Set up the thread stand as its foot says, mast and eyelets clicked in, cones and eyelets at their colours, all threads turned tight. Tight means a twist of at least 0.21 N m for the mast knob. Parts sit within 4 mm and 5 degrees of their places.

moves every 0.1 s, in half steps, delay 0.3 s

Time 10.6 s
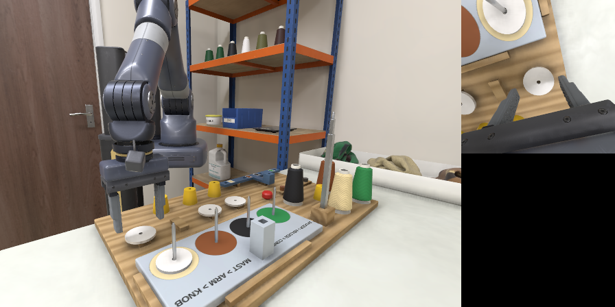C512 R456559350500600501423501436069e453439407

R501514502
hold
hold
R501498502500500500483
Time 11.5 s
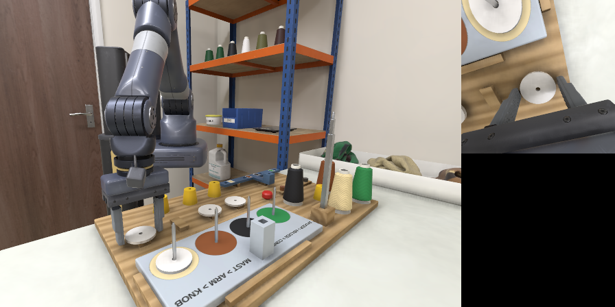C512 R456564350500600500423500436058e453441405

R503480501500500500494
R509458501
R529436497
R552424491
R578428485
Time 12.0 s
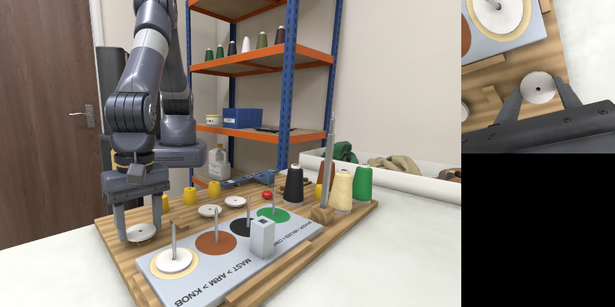C512 R456560350500600500423500436057e454439407

R596436483
R605448483500498500500
R606454481
R589474485500500500500
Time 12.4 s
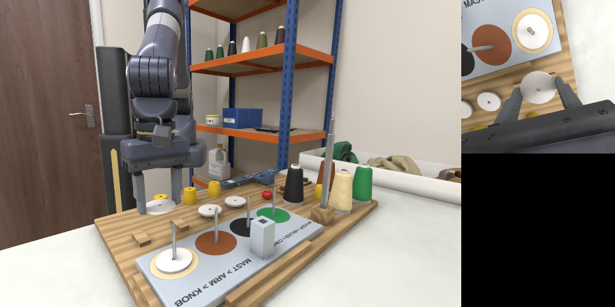C512 R472545347500600500423500436057e461434412

R569492489
R540514493
R518528497
R504522500
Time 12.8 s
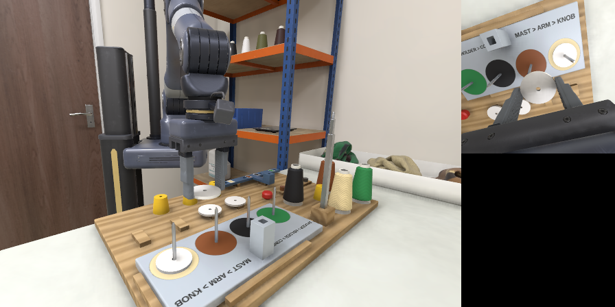C512 R491539344499600500423499436057e471437412

hold
hold
R496508501
R494516502
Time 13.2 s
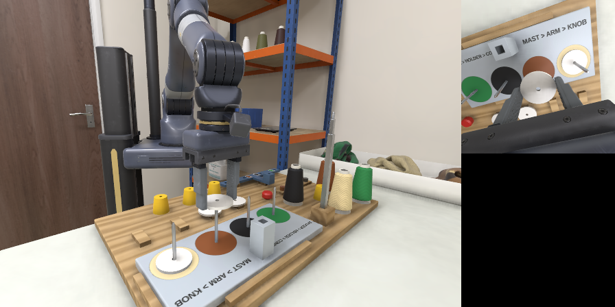C512 R494543343500600500423500436057e472439411

R497518503
R499518503
R499526503
R498538501
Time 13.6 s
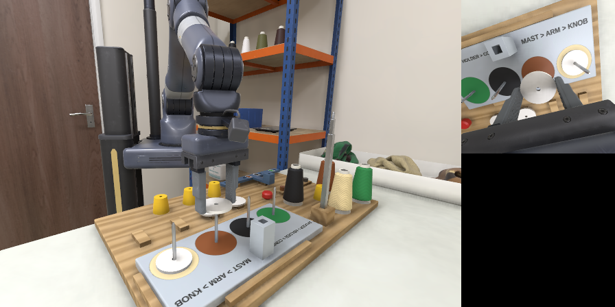C512 R493546343500600500423500436057e472440410

R500554500
R500564500
R499552503
R499532503
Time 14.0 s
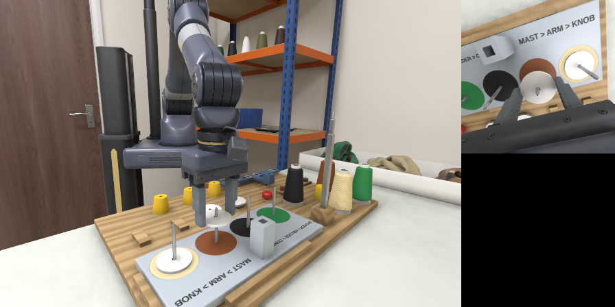C512 R493554343500600500423500436057e473445407

R501514502
hold
hold
R498500501500500500512
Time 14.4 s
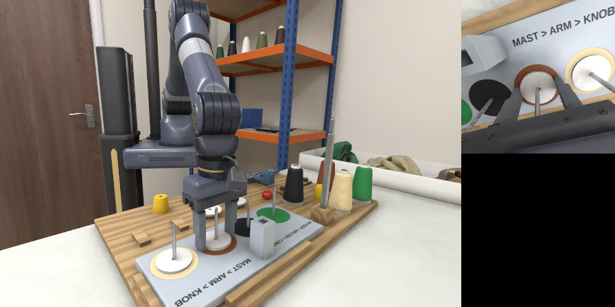C512 R493563343500600500423500436057e474449404

hold
hold
hold
R501496502
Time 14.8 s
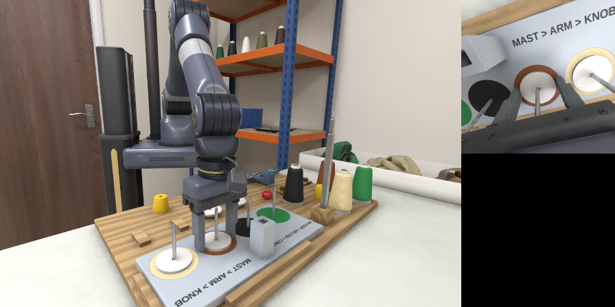C512 R493563343500600500423500436069e474449404

R501478504
R498460507
R495460526
R493470550
R490482585
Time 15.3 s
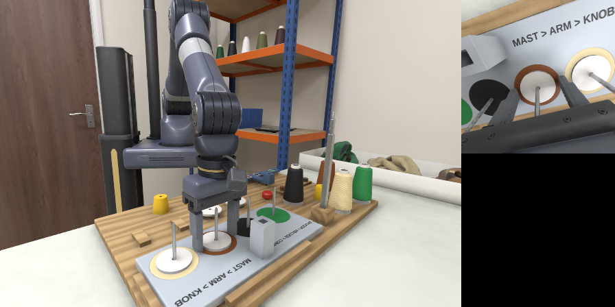C512 R493560343500600500423500436069e474447406

R485492613499500498500
R484496620
R483500612
R489514577
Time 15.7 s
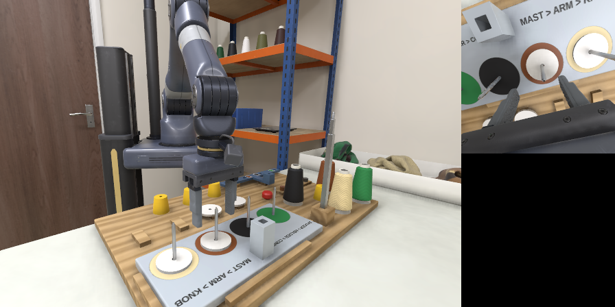C512 R491555357500600500423500436069e472434415

R495524538
R499518513
hold
R499500503
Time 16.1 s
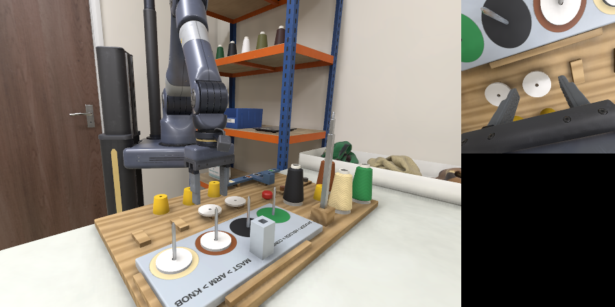C512 R488556377501600499423500436069e472428421

hold
R500502500
R498512501
R497524503501500502500
R497528503
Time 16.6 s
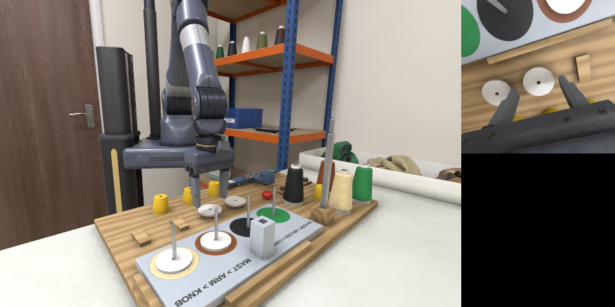C512 R488558378500600500423500436069e472429421

R500524500
R500514500
hold
hold
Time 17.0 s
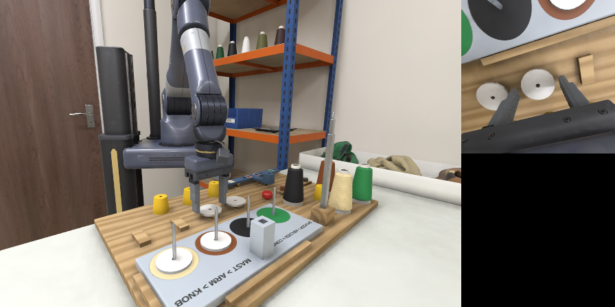C512 R488563378500600500423500436069e473432417

R499498503500500500483
hold
hold
hold
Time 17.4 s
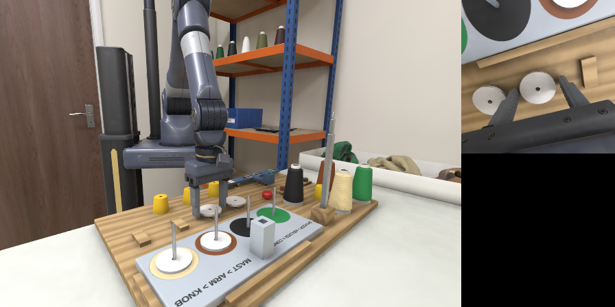C512 R488564378500600500423500436069e473433417

hold
hold
R502476499500500500494
R507452495
R524428478
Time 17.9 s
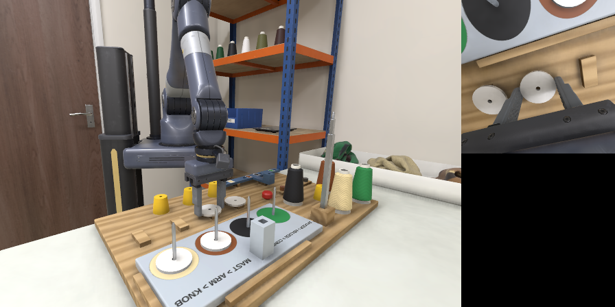C512 R488564378500600500423500436057e473433417

R544416459
R564416439
R574430429
R569452435
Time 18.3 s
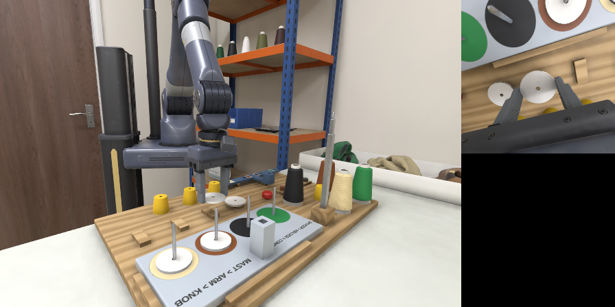C512 R493550373500600500423500436057e473427423

R558474446
R537506467
R516528485
R505522496
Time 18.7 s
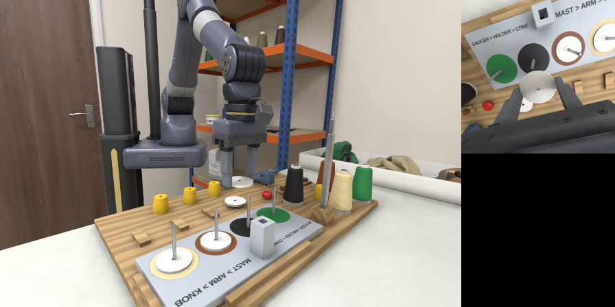C512 R508539359499600501423500436057e478432420

hold
hold
hold
hold
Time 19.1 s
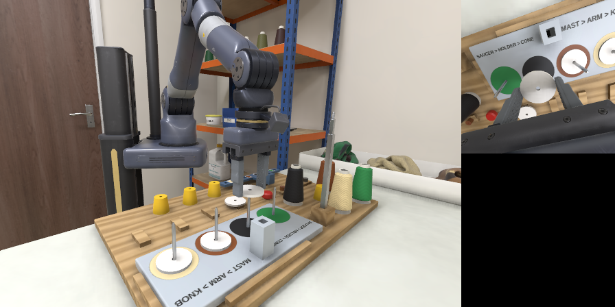C512 R510543357500600500423500436057e480435418

R497508503
R495516504
R497518503
R499518503
R500526500
R500538500
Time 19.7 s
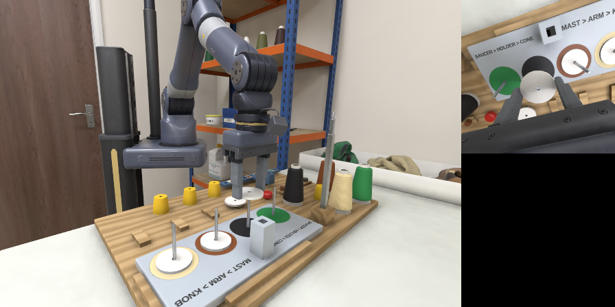C512 R509545357500600500423500436057e480436417

R499554503
R499562503
R500552500
R500532500
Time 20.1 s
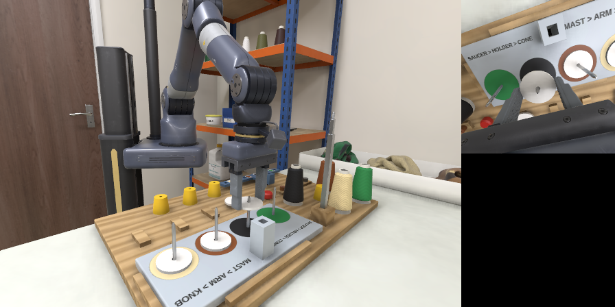C512 R510553357500600500423500436057e482440414

R499514503
R499504503
hold
hold
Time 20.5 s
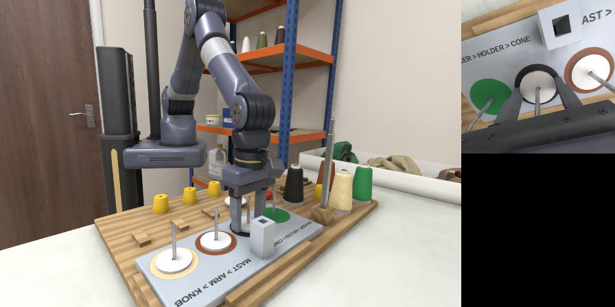C512 R510563357500600500423500436057e483445411

R501498502500502500512
hold
hold
R498498501
R498488501
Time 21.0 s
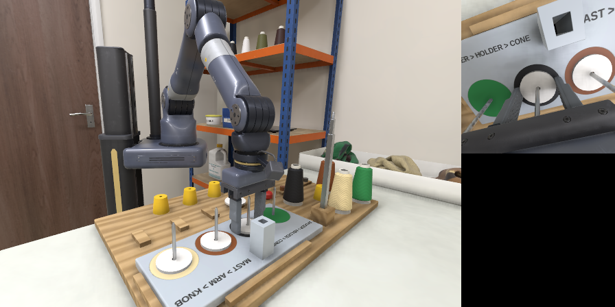C512 R510563357500600500423500437063e483445411

R499468503
R498458516
R495464536
R491478566
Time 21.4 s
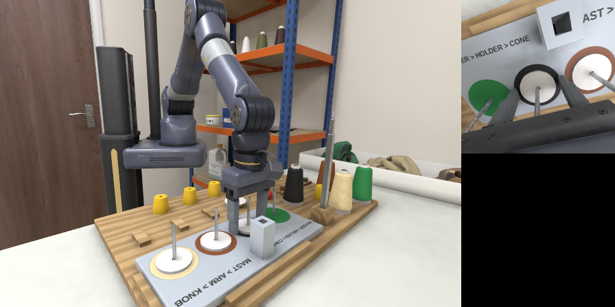C512 R509561357500600500423500437069e483443412

R487488599
R484492620
R484496620
R486506593
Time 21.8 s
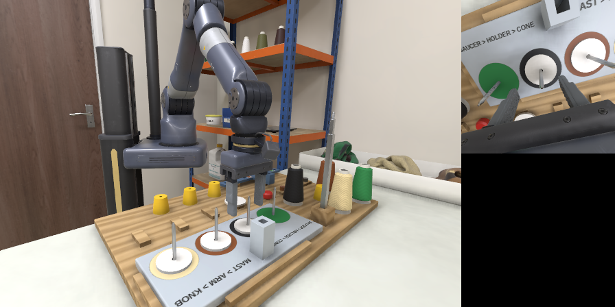C512 R508555367500600500423500437069e481433420

R492520557
R497522525
hold
R500502500
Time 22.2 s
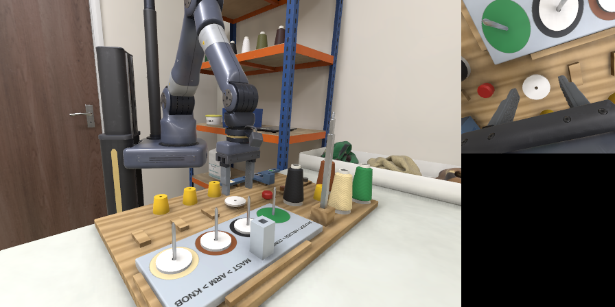C512 R505555390500600500423500437069e481426429

R500500500
hold
hold
R498514501499498498500
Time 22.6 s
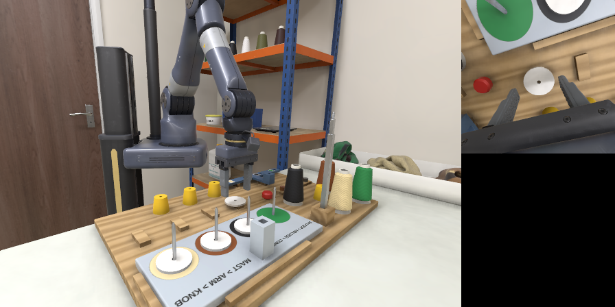C512 R505558391500600500423500437069e482427428

R496528501
R496530501
R498524501
R500514500
hold
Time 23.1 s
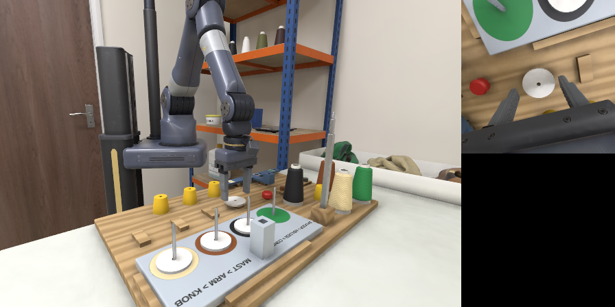C512 R504562392500600500423500436069e483429426

hold
R499500503500500500483
hold
hold
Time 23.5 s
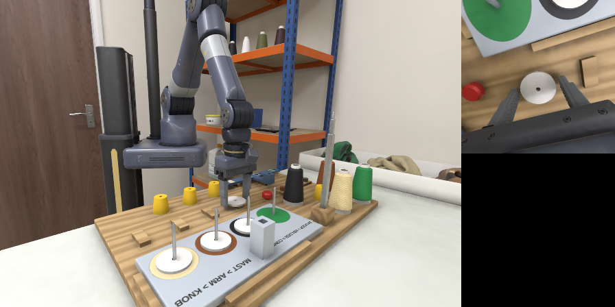C512 R504564391500600500423500436069e484431425

R500498500
hold
R500498500500500500494
hold
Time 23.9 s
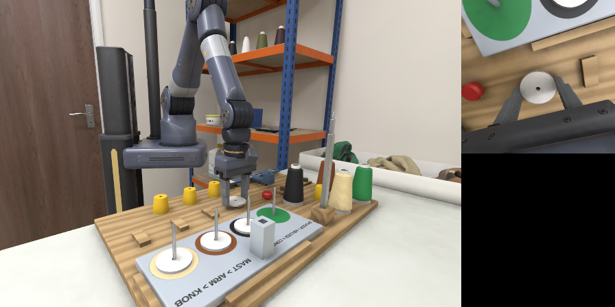C512 R504564391500600500423500436057e484431424

hold
R500478500
R505452496
R522428479
R544414459
R563418442
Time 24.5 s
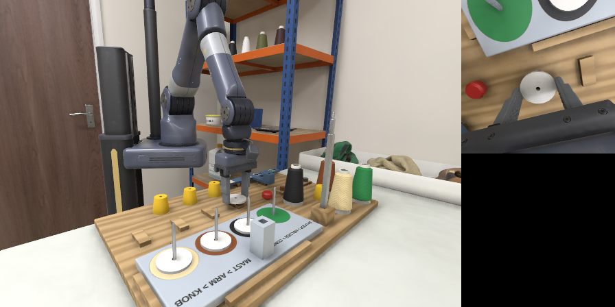C512 R505559391500600500423500436057e482428427

R572430432498500501500
R569452435
R557476446
R536506465
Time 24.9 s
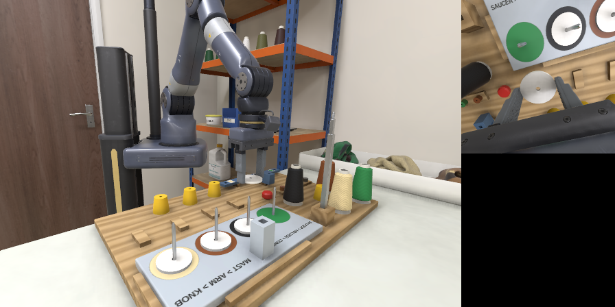C512 R517542379500600500423500436057e483426430

R518526485500500500500
R505522496
hold
hold
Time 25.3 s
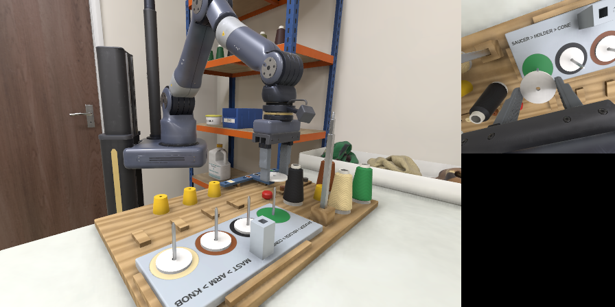C512 R526542371500600500423500436057e488432425

hold
hold
R497508503
R497516503502500499500
R496518501
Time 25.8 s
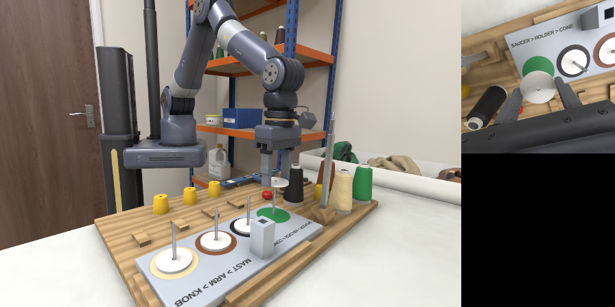C512 R526543370500600500423500436057e488433425

R498518501
R499526503
R501538502
R500554500
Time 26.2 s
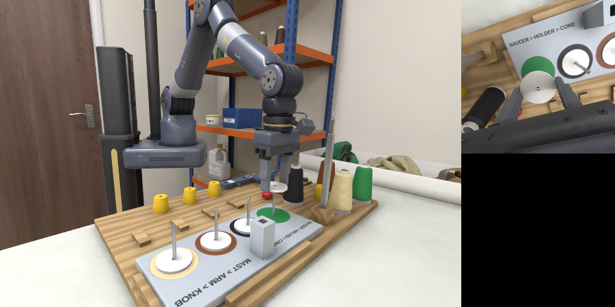C512 R526547370500600501423500436057e489435423

R500562500
R498552501
R499534503499500498500
R499514503
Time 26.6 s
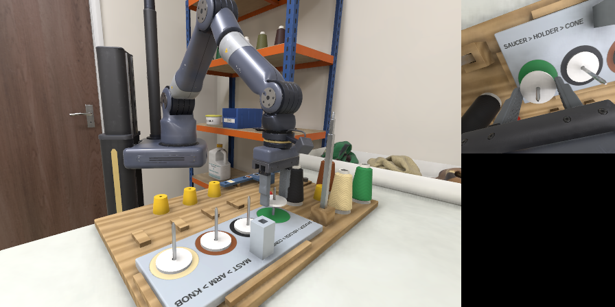C512 R526558370500600501423500436057e491440419

hold
hold
R498500501500500500512
hold
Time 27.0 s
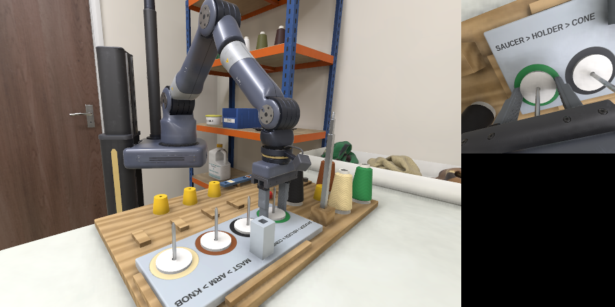C512 R526563371501600500423501436057e492443418

hold
hold
R501488502
R501468502500502500500
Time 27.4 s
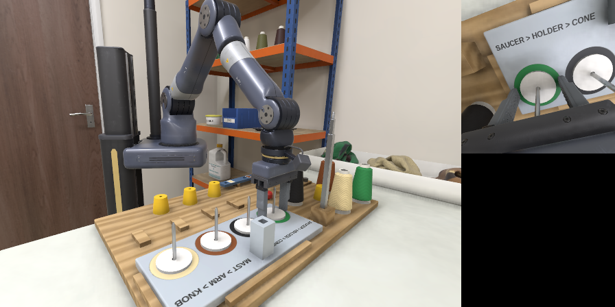C512 R526563370500600500423501436069e492443418

R501436504500512500481
R503402507500524500500
R510390515500534500500
R518396531500540500500
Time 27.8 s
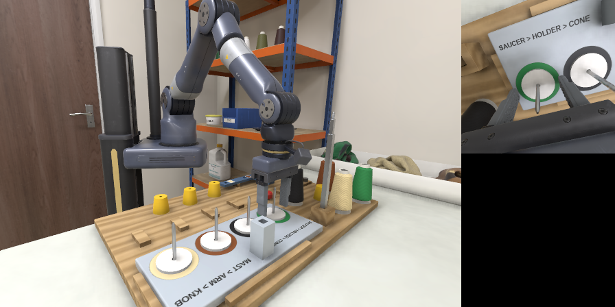C512 R526556371500600500421500439064e491439421

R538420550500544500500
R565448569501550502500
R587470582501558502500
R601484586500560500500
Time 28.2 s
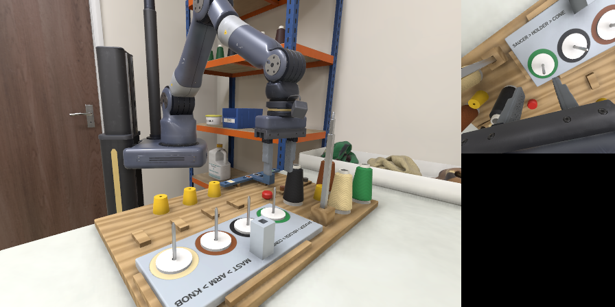C512 R531534377501600500407501464050e487428431

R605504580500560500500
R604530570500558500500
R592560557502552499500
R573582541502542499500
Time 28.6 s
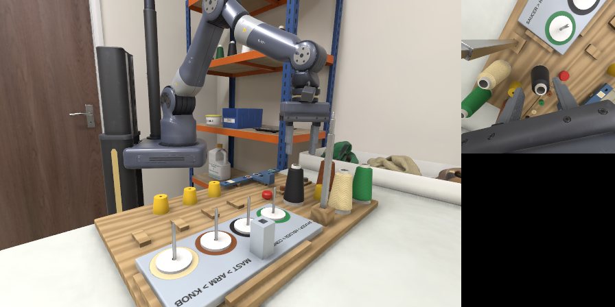C512 R552531394500600500400500507050e496428440

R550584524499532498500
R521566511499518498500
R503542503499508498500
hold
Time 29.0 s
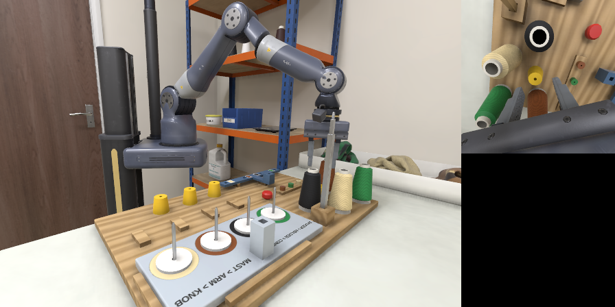C512 R568546404499600500408499539050e510439441

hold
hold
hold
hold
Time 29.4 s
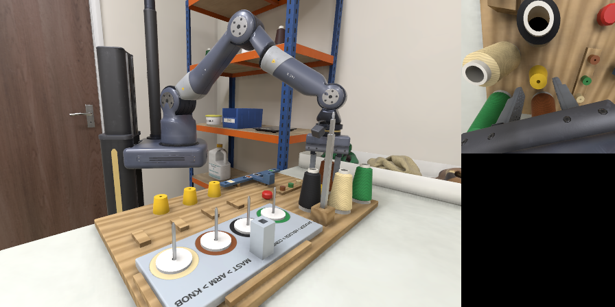C512 R569552404500600500409500542050e512442440

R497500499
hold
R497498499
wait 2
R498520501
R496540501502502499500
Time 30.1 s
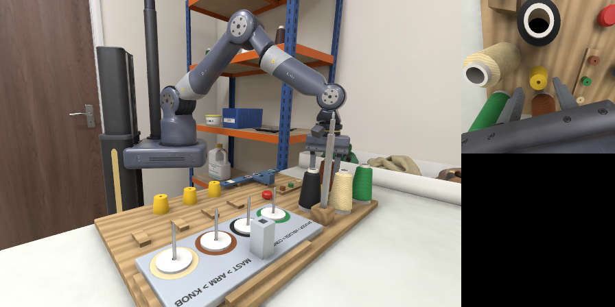C512 R569552404500600500409500542050e512442440

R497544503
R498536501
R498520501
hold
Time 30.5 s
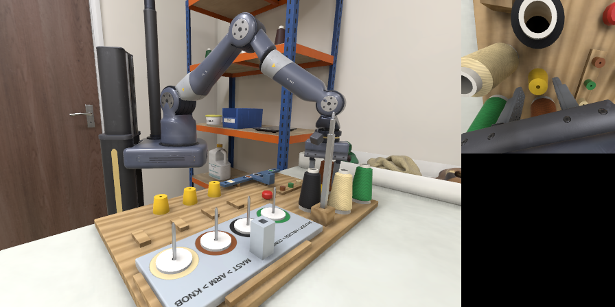C512 R569559404500600501410500543050e514446438

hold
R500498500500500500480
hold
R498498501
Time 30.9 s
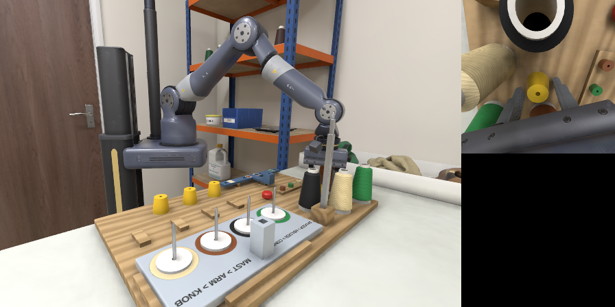C512 R569561404500600501410500543050e515447438

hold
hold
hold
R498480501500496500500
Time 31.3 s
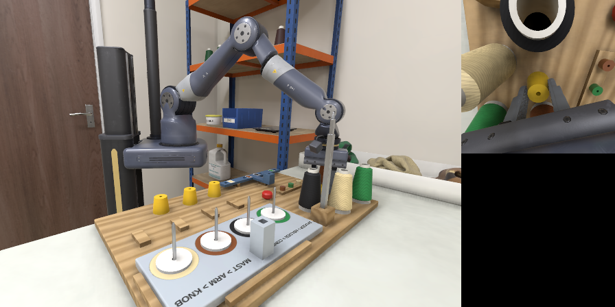C512 R569561404500600501410500543035e515447438

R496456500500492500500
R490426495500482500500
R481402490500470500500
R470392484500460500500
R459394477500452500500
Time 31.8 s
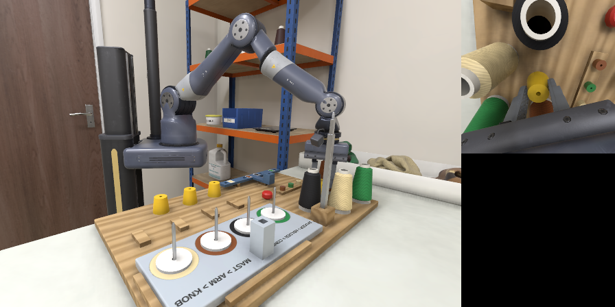C512 R568552404500600501407500536035e512442439

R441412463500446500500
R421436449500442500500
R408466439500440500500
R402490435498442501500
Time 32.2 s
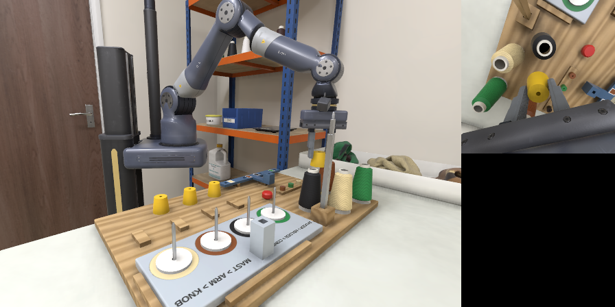C512 R559531398500600500400500502035e500430441

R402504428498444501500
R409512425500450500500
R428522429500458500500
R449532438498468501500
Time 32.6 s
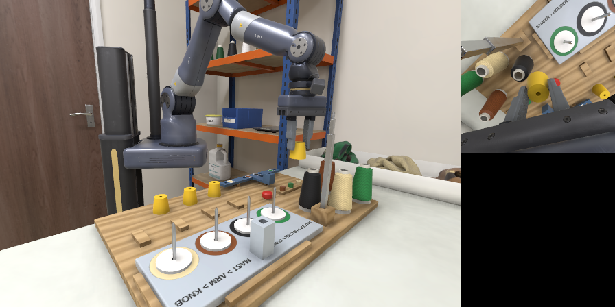C512 R538527384500600500409500459035e489425437

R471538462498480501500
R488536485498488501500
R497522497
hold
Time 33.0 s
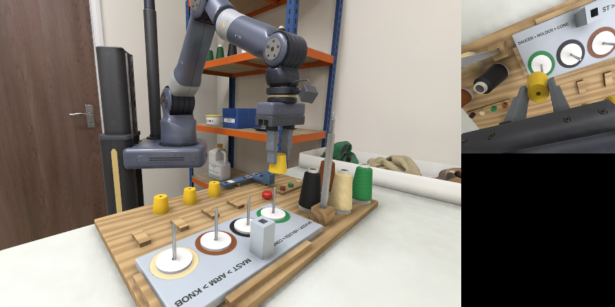C512 R526533371500600500422500438035e485429428

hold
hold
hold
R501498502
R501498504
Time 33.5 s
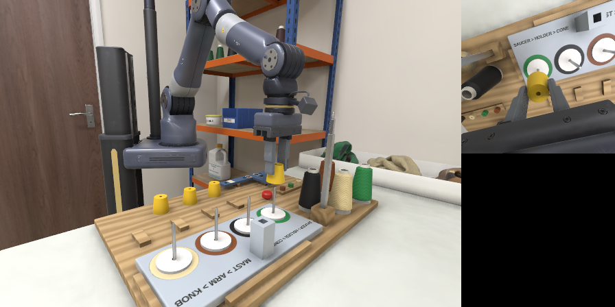C512 R526536370500600499423500436035e486430427

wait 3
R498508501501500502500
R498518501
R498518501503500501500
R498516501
